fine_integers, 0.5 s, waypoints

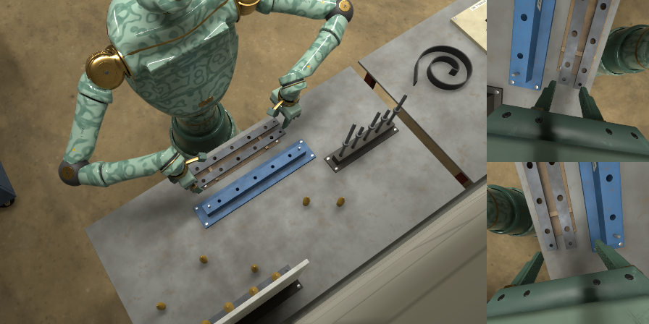R 348 -189 95, 0 18 -98, 100 1 0, 98. L 340 189 98, 0 -18 -98, -100 -1 0, 44. Base. Camera 868 -253 1394, -33 17 -93, 55 83 -4
34814,-18949,9522,-21141,-21382,-1906,9813,34046,18868,9750,21418,-21142,1890,4443,0,0,0

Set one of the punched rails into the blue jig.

35091,-19557,1807,-21243,-21473,-1791,4539,34869,19036,1832,21384,-21284,1859,3940,0,1,0
